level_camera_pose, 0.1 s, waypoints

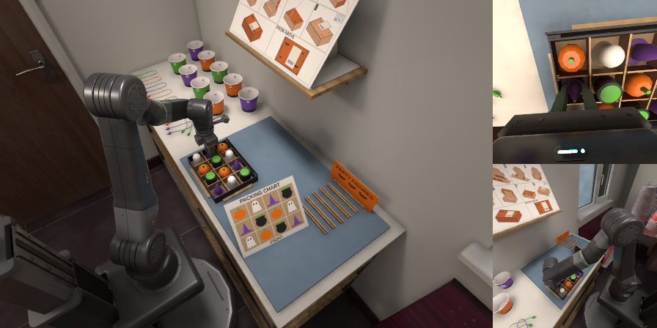R -186 834 745, 0 100 0, 54 0 -84, 26. Base. Camera 883, -3 78 63, 100 4 0
R453708436500600500554500416026 B500500500

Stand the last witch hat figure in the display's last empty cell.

R453708436500600500554500416031
